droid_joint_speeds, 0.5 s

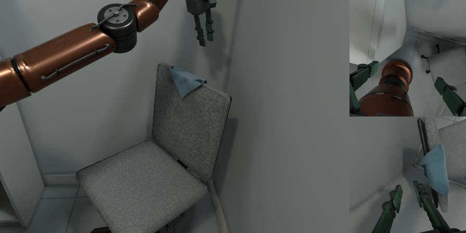R joints 99 85 -53 33 67 -98 -68, 585 -864 1044, 20 -28 -94, -54 77 -34, 32. L joints 137 44 -73 98 129 -97 89, 509 -45 1082, 0 0 -100, 0 -100 0, 138. Torso joints 199. Camera -421 -634 1327, 83 -10 -54, -9 -99 5

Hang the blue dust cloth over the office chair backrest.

done
